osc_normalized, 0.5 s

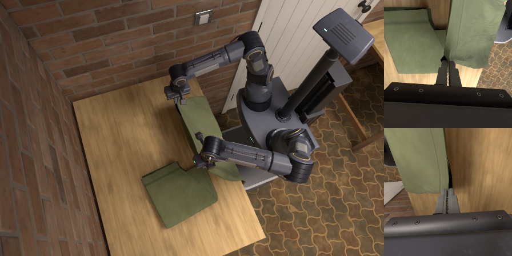R 516 -200 206, 2 0 -100, 100 -1 2, 2. L 515 146 227, 2 0 -100, -100 0 -2, 3. Base. Camera 762 417 1448, -20 -34 -92, -93 37 6

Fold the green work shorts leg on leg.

[0.414, -0.029, -0.323, 0.001, 0.011, 0.004, 1.00, 0.414, -0.030, -0.324, 0.006, 0.016, 0.000, 0.99, 0.000, 0.000, 0.000]
